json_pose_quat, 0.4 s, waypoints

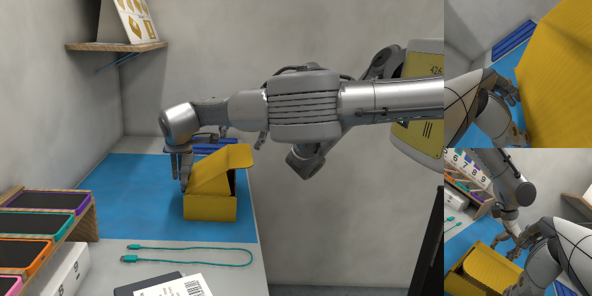R 541 -60 1049, 33 -1 -94, 94 -1 33, 81, tips 11 3 134, 25 99 135, 7 99 135, -11 100 131. L 694 -65 917, 0 0 -100, -14 99 0, 53, tips 13 -16 134, 25 -85 135, 6 -86 135, -12 -86 132. Base. Camera 591 745 1316, 0 -94 -34, -100 -1 3
{"right": {"position": [0.541, -0.060, 1.049], "rotation": [0.121, 0.702, 0.692, 0.114], "gripper": 0.081, "thumb": [0.011, 0.003, 0.134], "index": [0.025, 0.099, 0.135], "middle": [0.007, 0.099, 0.135], "ring": [-0.011, 0.100, 0.131]}, "left": {"position": [0.694, -0.065, 0.917], "rotation": [0.000, -0.068, 0.998, 0.000], "gripper": 0.053, "thumb": [0.013, -0.016, 0.134], "index": [0.025, -0.085, 0.135], "middle": [0.006, -0.086, 0.135], "ring": [-0.012, -0.086, 0.132]}, "base": [0.000, 0.000, 0.000]}

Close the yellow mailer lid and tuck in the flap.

{"right": {"position": [0.540, -0.060, 1.033], "rotation": [0.121, 0.703, 0.692, 0.113], "middle": [0.007, 0.099, 0.136]}, "left": {"position": [0.694, -0.065, 0.916], "ring": [-0.011, -0.087, 0.132]}}
